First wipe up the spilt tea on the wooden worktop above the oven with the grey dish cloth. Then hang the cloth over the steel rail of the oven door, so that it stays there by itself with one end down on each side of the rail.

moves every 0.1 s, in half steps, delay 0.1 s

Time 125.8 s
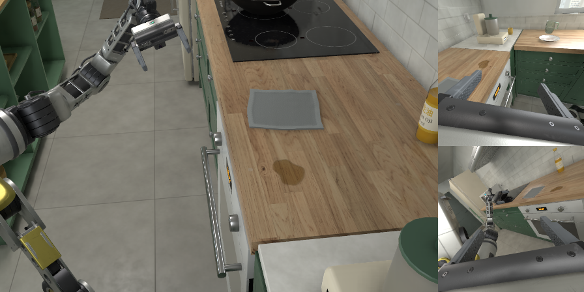C538 R397618387555513582575535444110e314660331 L468635513535530411408527472110e404674563

hold
L503500499
L515500503501496503500
L533500508501490510500e519490496
L555502511502482516500e532488492
L576504512501476520500e538482489
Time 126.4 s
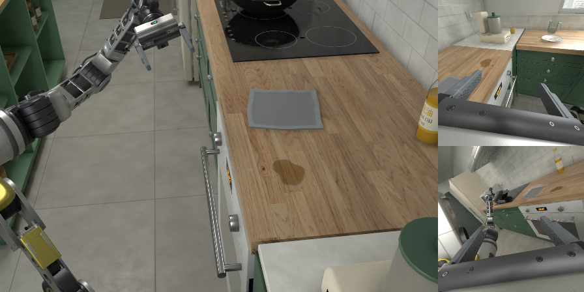C538 R397618387555513582575535444110e314660331 L473635514538532413408522468110e408672562

L594508517501470524500e549476484
L610512518502462530500e560470478
L620516518502456533500e568466471
L628524518503450536500e570464463
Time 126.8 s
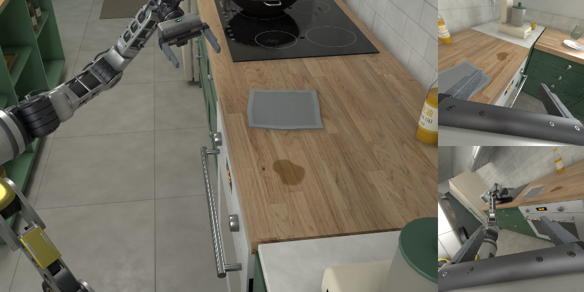C538 R397618387555513582575535444110e314661331 L495637518550542425416505446110e421666557

L630530517503446538500e574464453
L628538513503442538500
L620544511504438537500
L609548510507436533500
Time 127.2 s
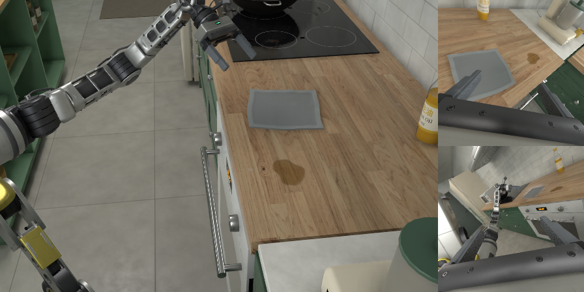C538 R397618387555513582575535444110e314660331 L523644521561560449445486418110e437658546

L597550507509438530500
L579550504511440527500
L563548503513442523500
L548542501514446519500e541482424
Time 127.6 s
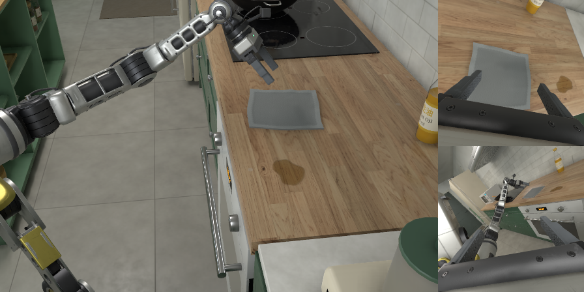C538 R397618387555513582575535444110e314660331 L542655522562576482491484402110e449651530

L534534499516452513500e537488431
L526530498515460510500e524490439
L516522498513468506500e518492452
L508516498512476503500
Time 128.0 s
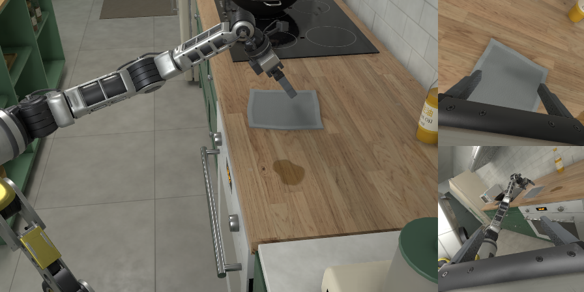C538 R397618387555513582575535444110e314660331 L549662522555583510525495403110e454649516

L506510499508484503500
hold
L500500500500498500500
hold
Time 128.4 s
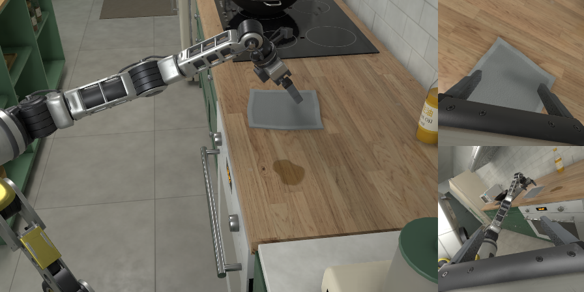C538 R397618387555513582575535444110e314661331 L550664521552583519534500406110e455648513

hold
L500510500500500500488
L499520502501500498465
L499534504
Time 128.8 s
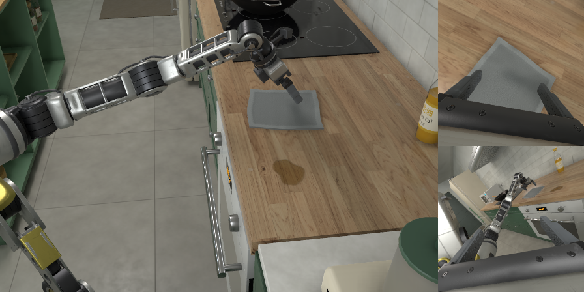C538 R397618387555512582575535444110e314661331 L550665521553583519535500406093e455650515

L498540503500500500486
L499536502
L499526502
L500514500
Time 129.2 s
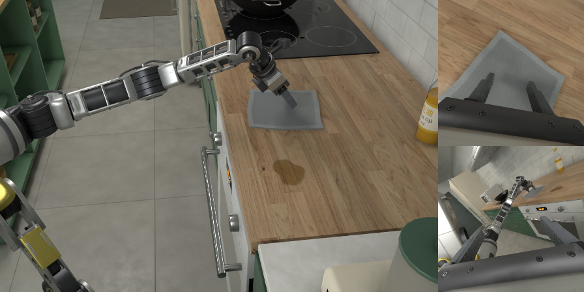C538 R397618387555513582575535444110e314661331 L550673522553583520535500406064e454655520

L500504500
hold
hold
hold
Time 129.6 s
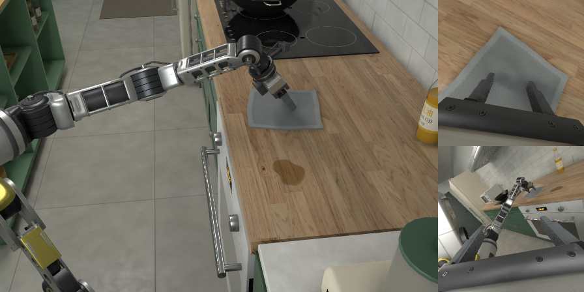C538 R397618387555513582575535444110e314661331 L550674522553583519535500406064e454656520

L500504500
L500510500501498503500
L500512500
L500510500500500500500
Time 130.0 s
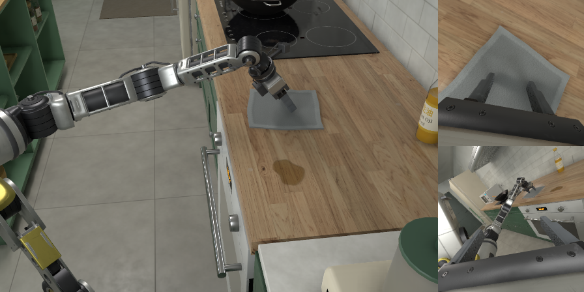C538 R397618387555513582575535444110e314661331 L550675522552583520535501406064e454656519

L499510502
L500510500
L500500500500500500500
hold
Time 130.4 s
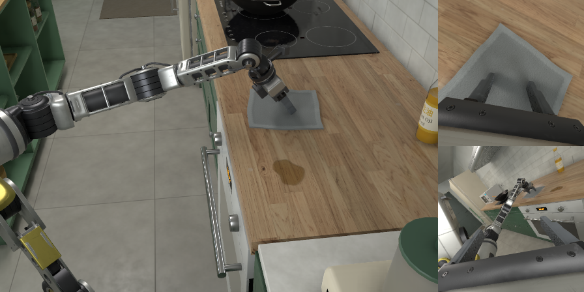C538 R396618387555512582575535444110e314661331 L549676522553583520535500406064e454657521

hold
hold
hold
hold
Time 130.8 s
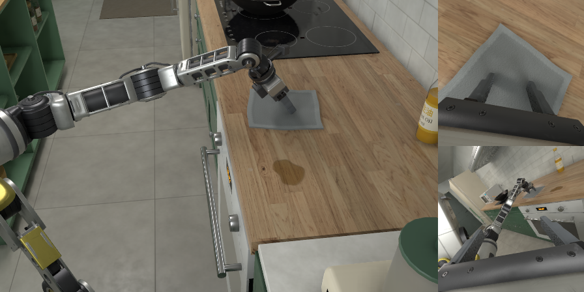C538 R397618387555513582575535444110e314661331 L549676522553583520535500406064e454657520

hold
L501502488499504502500
L501504469500508500500
L503504445500514500500
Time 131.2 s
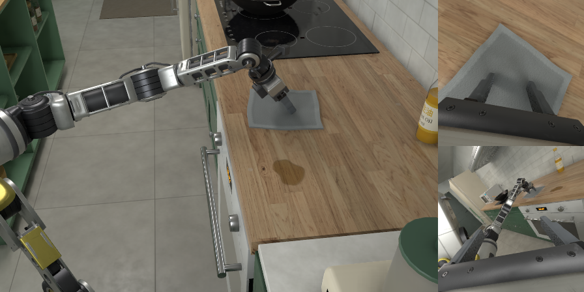C538 R397618387555513582575535444110e314661331 L549676520553583519533500406064e454657520

L504504426500518500500
L504504411500522500500
L503504408501522498500
L503504408501524498500
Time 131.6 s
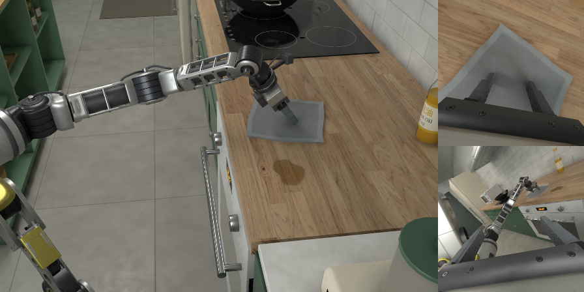C538 R396618387555513582575535444110e314661331 L550676504555582511520500402064e456658516

L503506408498524499500
L503506408498524499500
L503506408500524500500
L504506407500522500500
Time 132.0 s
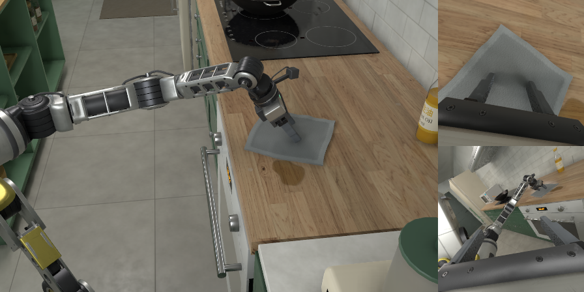C538 R396618387555512582575535444110e314661331 L551676485558581502503500400064e458658509

L503506406500522500500
L502506407500524500500
L503506408498524499500
L501506412498520499500
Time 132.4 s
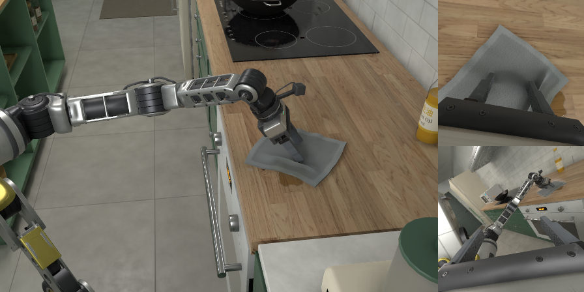C538 R396618387555512582575535444110e314661331 L551676465558581492486500401064e459657499

L498506417500514500500
L488506427500508500500
L476506438502504501500
L462506463501502503500
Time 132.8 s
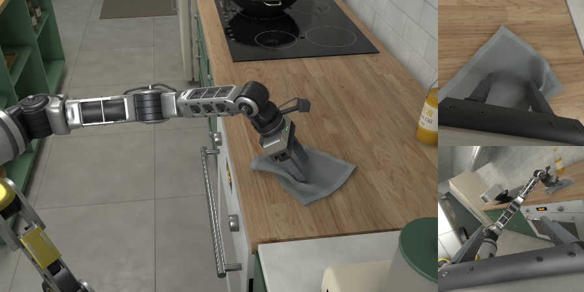C538 R397618387555513582575535444110e314661331 L549676448558580486477500403064e460657491

L448508487499500504500
L449508519501500506500
L461508541
L478508558
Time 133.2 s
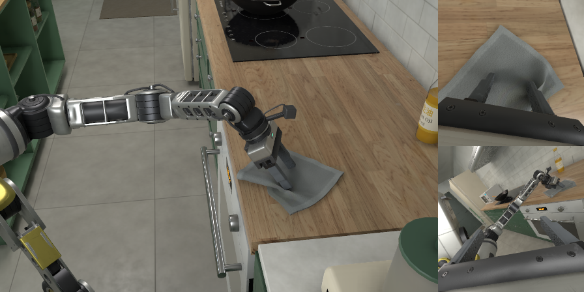C538 R396618387555512582575535444110e314661331 L539676447556582486476500403064e459660501

L497508565
L517508562
L536508550
L550508526500498500500
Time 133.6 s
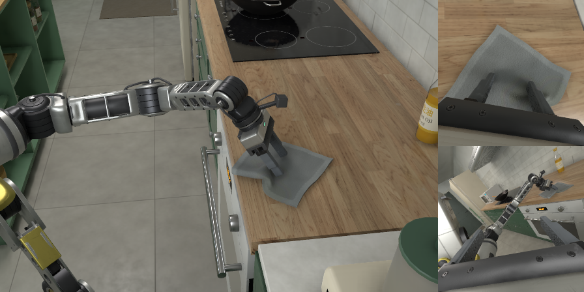C538 R396618387555512582575535444110e314661331 L540676459556582486476500403064e458661508

L557506494
L547506466501500498500
L530508448502500497500
L510506442
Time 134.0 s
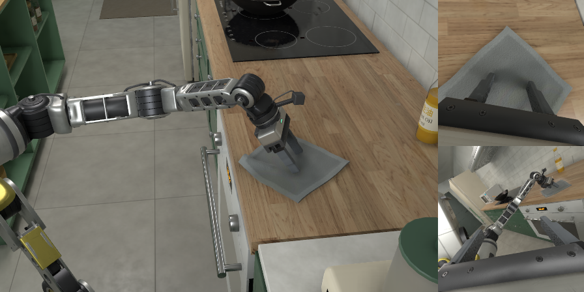C538 R396618387555512582575535444110e314661331 L549676456557581486476500403064e460657495

L492508440
L473508453
L454508472501500503500
L450508503501500506500
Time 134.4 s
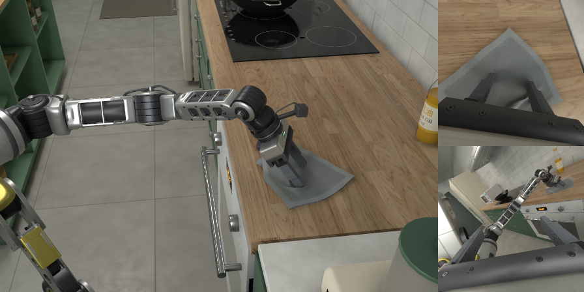C538 R396618387555512582575535444110e314661331 L546676445558581486476500403063e460658493

L454508529
L471508555499498504500
L487508573501496506500
L502508583502494504500
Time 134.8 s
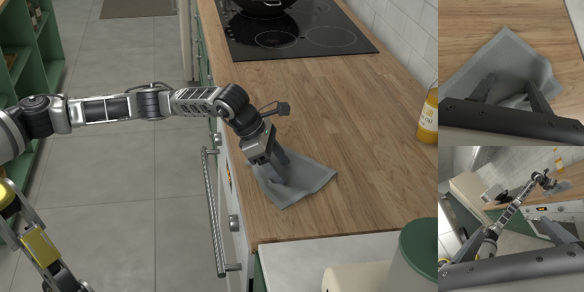C538 R396618387555512582575535444110e314661331 L538676452556582486477500403064e459661506

L512508590502494504500
L517508593502494504500
L518508592502492504500
L520508593502492504500
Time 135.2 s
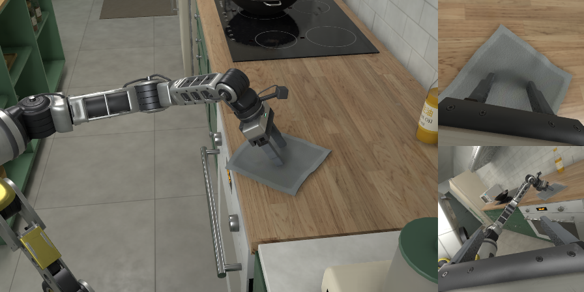C538 R396618387555512582575535444110e314661331 L540676470555583489480500402064e456661515

L519508594501492503500
L519508594501492503500
L519508594502492504500
L517508583502492504500
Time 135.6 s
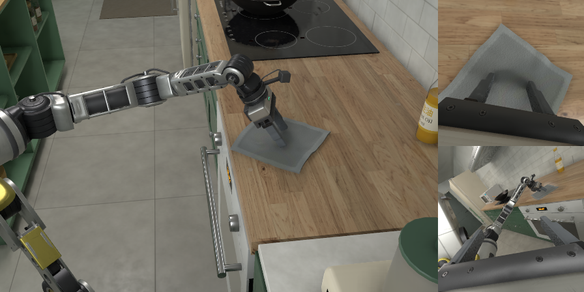C538 R396618387555512582575535444110e314661331 L544676489554584492485500401064e454660521

L512508565
L507508543
hold
L503508509
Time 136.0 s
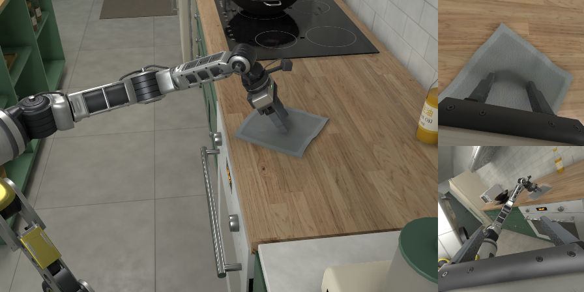C538 R396618387555512582575535444110e314661331 L545676500554584493487500401064e453660523

hold
hold
L501504506
L493488503501496503500
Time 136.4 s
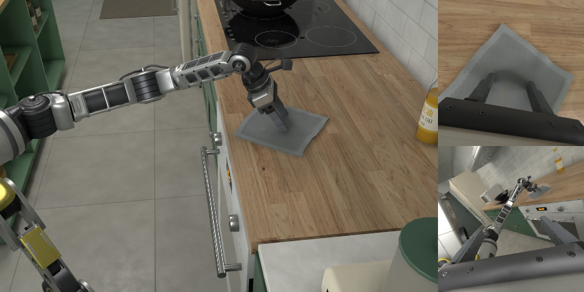C538 R396618387555512582575535444110e314661331 L545676500554584493487500401064e453660523

L479470498501494503490
L456466490501484503490
L437476487500472507477
L432490486501466510500
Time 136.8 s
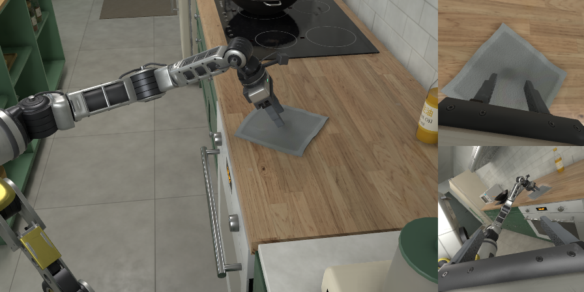C538 R397618387555512582575535444110e314661331 L539671499552585498496500400041e452659525

L431498485501464510490
L430508487499468509500
L434516487499472509500
L450520488500482507500
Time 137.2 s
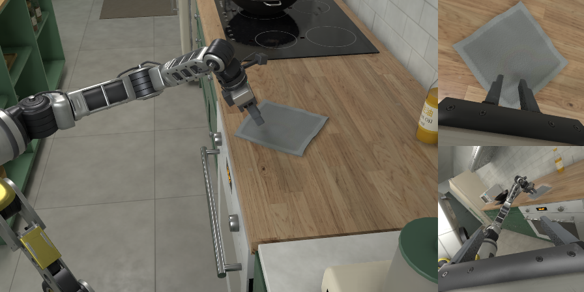C538 R397618387555513582575535444110e314661331 L524671495546588510521500402031e450660529

L469522492
L485516497
L496506499
hold
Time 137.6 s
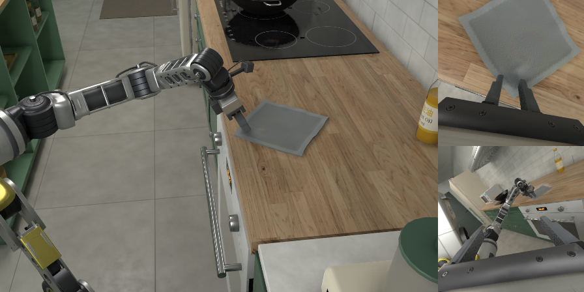C538 R397618387555513582575535444110e314661331 L518675494543589512526501403031e449661531

hold
hold
L501504498498502499500
L501508498
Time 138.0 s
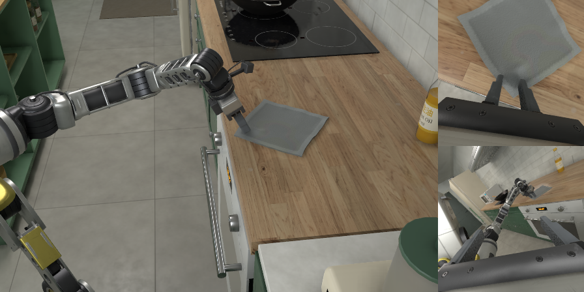C538 R397618387555513582575535444110e314661331 L518675494543589512526501403031e449661531

L500510500498502499500
L500510500
L500510500
L500512500
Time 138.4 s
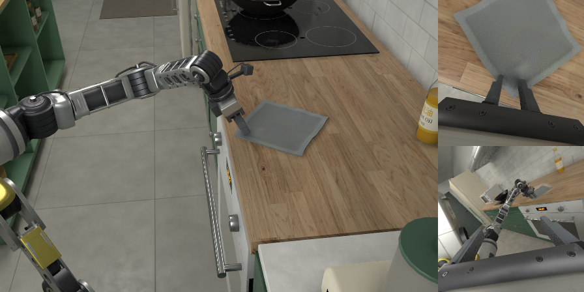C538 R397618387555513582575535444110e314661331 L518676494544589511524499403031e448662532

L500500500
hold
hold
hold
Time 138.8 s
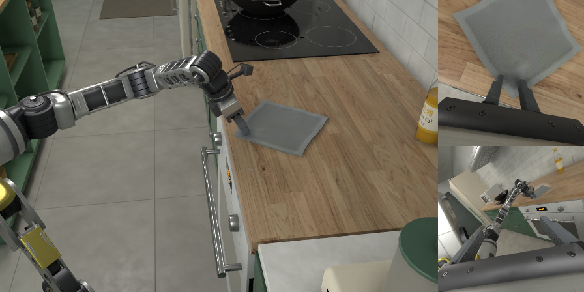C538 R397618387555513582575535444110e314661331 L518676494544589511524499403031e448662532

hold
hold
hold
L502504501
